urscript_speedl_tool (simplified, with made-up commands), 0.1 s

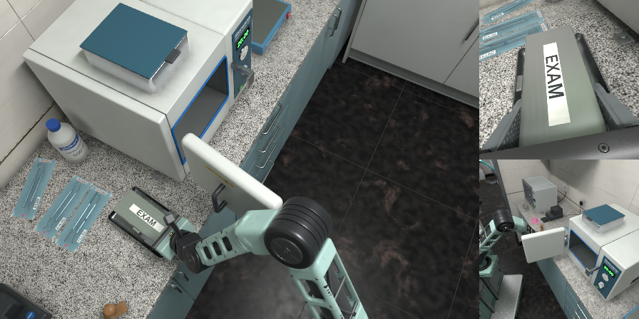R -256 1116 329, -68 54 50, 59 1 80, 80. Camera 1147, -1 90 44, 100 1 0

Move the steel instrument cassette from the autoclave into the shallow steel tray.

speedl(in_tool([-0.017, -0.003, 0.013, 0.00, -0.04, 0.01]), a=5)
rq_move(35)
